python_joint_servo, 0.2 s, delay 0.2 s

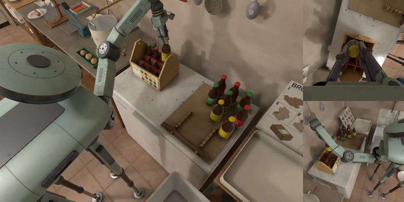R joints -35 113 62 57 70 115 43, 789 -23 317, 3 -26 -96, -99 -16 1, 27. Torso joints 619. Base. Camera 42 -525 945, 44 40 -81, 58 -81 -8
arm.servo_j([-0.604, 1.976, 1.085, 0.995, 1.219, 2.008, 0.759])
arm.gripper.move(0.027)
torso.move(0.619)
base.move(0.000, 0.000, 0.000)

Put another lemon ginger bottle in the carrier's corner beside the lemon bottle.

arm.servo_j([-0.519, 1.968, 1.135, 0.871, 1.273, 1.989, 0.868])
arm.gripper.move(0.000)
